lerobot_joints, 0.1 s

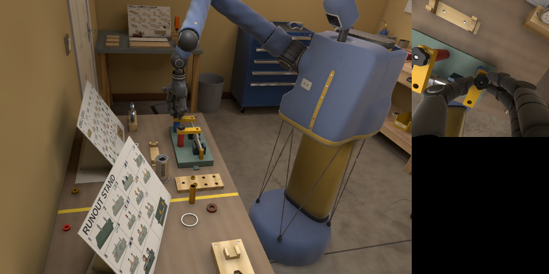R joints 134 43 -140 112 -63 21 -118, 713 -340 135, 0 0 -100, -1 -100 0, 24, tips 0 -24 177, 15 22 177, -15 24 178. Torso joints 596. Base. Camera 1402 782 845, -52 -67 -53, -82 57 8
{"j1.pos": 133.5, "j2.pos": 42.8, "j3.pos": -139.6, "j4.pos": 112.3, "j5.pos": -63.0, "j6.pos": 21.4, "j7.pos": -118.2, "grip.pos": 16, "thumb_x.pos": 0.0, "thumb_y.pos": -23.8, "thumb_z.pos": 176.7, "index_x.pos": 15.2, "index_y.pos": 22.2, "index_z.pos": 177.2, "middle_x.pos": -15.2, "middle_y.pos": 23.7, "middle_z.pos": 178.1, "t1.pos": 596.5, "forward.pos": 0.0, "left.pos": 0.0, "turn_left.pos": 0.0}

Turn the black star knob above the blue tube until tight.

{"j1.pos": 132.2, "j2.pos": 43.7, "j3.pos": -137.4, "j4.pos": 112.0, "j5.pos": -65.0, "j6.pos": 21.0, "j7.pos": -94.1, "grip.pos": 6, "thumb_x.pos": 0.0, "thumb_y.pos": -11.9, "thumb_z.pos": 172.5, "index_x.pos": 15.2, "index_y.pos": 17.1, "index_z.pos": 175.2, "middle_x.pos": -15.2, "middle_y.pos": 14.6, "middle_z.pos": 175.2, "t1.pos": 596.7, "forward.pos": -0.1, "left.pos": -0.1, "turn_left.pos": 0.0}
